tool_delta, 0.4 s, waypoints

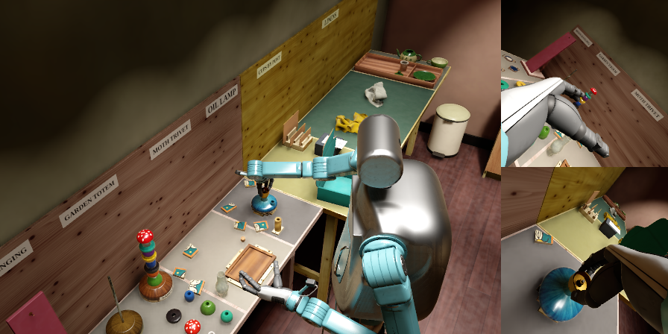R 42 1354 1567, -3 100 0, 55 1 83, 36, tips 14 21 124, 24 72 125, 6 72 125. L 12 1162 959, -36 -7 93, 93 0 36, 96, tips 15 12 123, 21 -106 124, 4 -106 125. Base. Camera 1458, -1 61 79, 100 1 0

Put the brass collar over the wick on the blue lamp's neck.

R499499504498500556485t506541483i497479494m499479492 L499500501500500500500 B499500500
